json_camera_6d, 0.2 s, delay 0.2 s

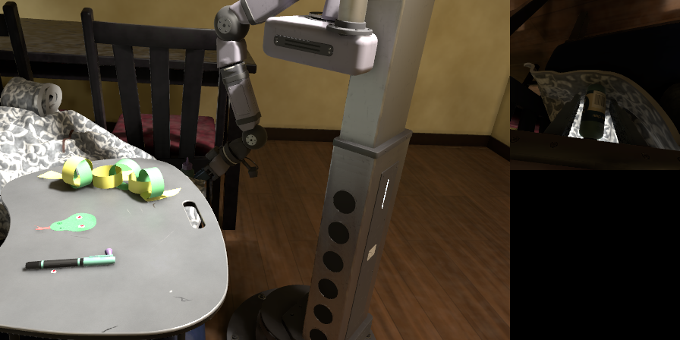R -203 50 1369, -74 52 42, -23 40 -89, 59. Camera 1108, 8 -90 -42
{"arm": {"position": [-0.203, 0.050, 1.369], "rotation": [0.630, 0.756, 0.175, -0.229, 0.396, -0.889], "gripper": 0.059}}

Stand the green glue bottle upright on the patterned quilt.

{"arm": {"position": [-0.199, 0.043, 1.364], "rotation": [0.633, 0.754, 0.174, -0.229, 0.398, -0.889], "gripper": 0.072}}
